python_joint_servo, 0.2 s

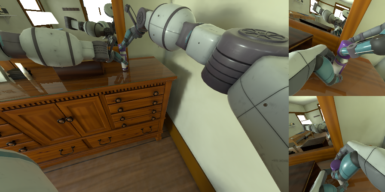R joints 135 -17 -84 42 103 -44 48, 820 525 1103, -30 64 -71, 91 42 0, 40, tips 21 26 153, 29 87 155, 5 87 154. L joints 3 106 26 112 40 -49 142, 815 528 992, 71 -30 -64, -40 -92 -1, 40, tips 21 -27 153, 29 -87 155, 5 -88 155. Torso joints 292. Camera 249 41 1252, 68 37 -63, 48 -88 0
right.servo_j([2.354, -0.293, -1.462, 0.741, 1.796, -0.767, 0.830])
right.gripper.move(0.040)
right.move_thumb(0.021, 0.026, 0.153)
right.move_index(0.029, 0.087, 0.155)
right.move_middle(0.005, 0.087, 0.154)
left.servo_j([0.049, 1.843, 0.453, 1.947, 0.693, -0.857, 2.474])
left.gripper.move(0.040)
left.move_thumb(0.021, -0.027, 0.153)
left.move_index(0.029, -0.087, 0.155)
left.move_middle(0.005, -0.088, 0.155)
torso.move(0.292)

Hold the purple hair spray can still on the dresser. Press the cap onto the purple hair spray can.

right.servo_j([2.347, -0.292, -1.464, 0.747, 1.790, -0.762, 0.832])
right.gripper.move(0.025)
right.move_thumb(0.024, 0.057, 0.145)
right.move_index(0.029, 0.066, 0.149)
right.move_middle(0.006, 0.077, 0.151)
left.gripper.move(0.025)
left.move_thumb(0.024, -0.057, 0.145)
left.move_index(0.029, -0.067, 0.149)
left.move_middle(0.006, -0.077, 0.151)
